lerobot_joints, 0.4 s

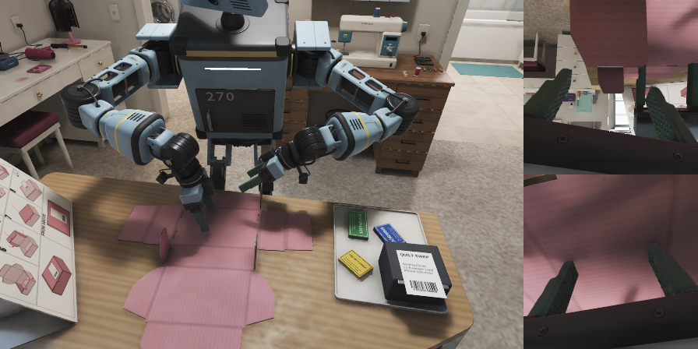R joints 109 26 -97 94 89 -69 158, 509 -56 35, 2 22 -98, -100 2 -1, 78. L joints 91 50 -81 117 104 -45 126, 415 54 87, -5 -79 -61, 96 -20 17, 83. Torso joints 433. Base. Camera 1178 97 669, -80 -1 -59, -1 100 1
{"right_j1.pos": 109.3, "right_j2.pos": 26.2, "right_j3.pos": -97.5, "right_j4.pos": 94.0, "right_j5.pos": 89.3, "right_j6.pos": -68.7, "right_j7.pos": 158.2, "right_grip.pos": 71, "left_j1.pos": 90.6, "left_j2.pos": 49.9, "left_j3.pos": -80.9, "left_j4.pos": 117.3, "left_j5.pos": 104.2, "left_j6.pos": -44.5, "left_j7.pos": 126.2, "left_grip.pos": 76, "t1.pos": 432.8, "forward.pos": 0.0, "left.pos": 0.0, "turn_left.pos": 0.0}

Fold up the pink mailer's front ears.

{"right_j1.pos": 107.0, "right_j2.pos": 25.5, "right_j3.pos": -98.6, "right_j4.pos": 92.3, "right_j5.pos": 87.7, "right_j6.pos": -66.6, "right_j7.pos": 158.8, "right_grip.pos": 71, "left_j1.pos": 75.7, "left_j2.pos": 47.6, "left_j3.pos": -76.6, "left_j4.pos": 109.8, "left_j5.pos": 117.2, "left_j6.pos": -36.2, "left_j7.pos": 115.5, "left_grip.pos": 76, "t1.pos": 432.9, "forward.pos": 0.0, "left.pos": 0.1, "turn_left.pos": 0.0}
